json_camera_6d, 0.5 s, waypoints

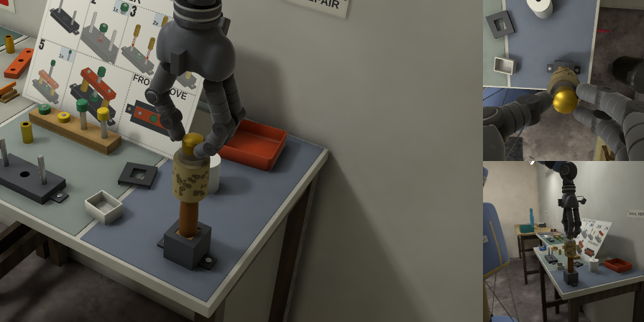R -71 -38 879, -8 79 61, 87 35 -33, 27, tips 0 -25 176, 15 25 178, -15 25 177. Base. Camera 756, 9 -79 -61
{"arm": {"position": [-0.071, -0.038, 0.879], "rotation": [0.477, -0.507, 0.718, 0.875, 0.352, -0.332], "gripper": 0.027, "thumb": [0.000, -0.025, 0.176], "index": [0.015, 0.025, 0.178], "middle": [-0.015, 0.025, 0.177]}, "base": [0.000, 0.000, 0.000]}

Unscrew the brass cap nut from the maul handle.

{"arm": {"position": [-0.069, -0.036, 0.880], "rotation": [0.995, 0.037, 0.091, 0.050, 0.614, -0.787], "gripper": 0.027, "thumb": [0.000, -0.024, 0.175], "index": [0.015, 0.024, 0.177], "middle": [-0.015, 0.024, 0.177]}, "base": [0.001, 0.000, 0.000]}
